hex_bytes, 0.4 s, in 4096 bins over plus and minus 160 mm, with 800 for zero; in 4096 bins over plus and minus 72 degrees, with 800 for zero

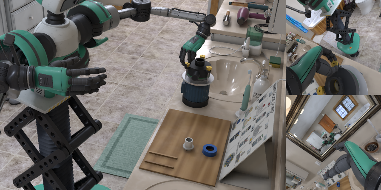R -127 492 964, 74 4 67, 67 -6 -74, 96, tips 15 -12 123, 21 106 124, 4 106 125, -13 107 122, -28 104 102. L 240 851 1738, -1 100 1, 79 0 61, 16, tips 16 -32 124, 24 -62 125, 6 -64 125, -10 -43 56, -22 -41 51. Base. Camera 1077, 2 51 86, 100 -4 0

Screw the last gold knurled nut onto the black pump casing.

800800800800800800000800800800800800800800800800800800800800800800804805809804800771D6682B8BE83F80B7B081B7F677C832801811806800800800800800800
